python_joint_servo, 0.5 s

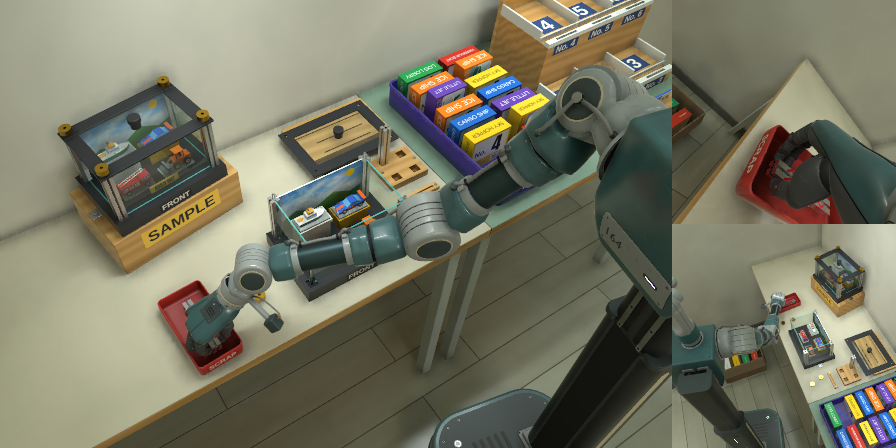R joints 33 13 7 45 22 -42 -40, 665 -312 24, 5 -16 -99, 97 26 1, 18, tips 15 28 125, 23 62 126, 6 62 125, -11 43 56, -22 42 51. Torso joints 849. Base. Camera 639 327 1130, -22 -59 -78, -94 34 0
arm.servo_j([0.567, 0.222, 0.118, 0.784, 0.385, -0.742, -0.701])
arm.gripper.move(0.018)
arm.move_thumb(0.015, 0.028, 0.125)
arm.move_index(0.023, 0.062, 0.126)
arm.move_middle(0.006, 0.062, 0.125)
arm.move_ring(-0.011, 0.043, 0.056)
arm.move_little(-0.022, 0.042, 0.051)
torso.move(0.849)
base.move(0.000, 0.000, 0.000)

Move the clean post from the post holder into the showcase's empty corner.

arm.servo_j([0.528, 0.231, 0.118, 0.977, 0.351, -0.887, -0.626])
arm.gripper.move(0.047)
arm.move_thumb(0.015, 0.014, 0.125)
arm.move_index(0.024, 0.079, 0.126)
arm.move_middle(0.006, 0.080, 0.125)
arm.move_ring(-0.010, 0.041, 0.061)
arm.move_little(-0.022, 0.040, 0.055)
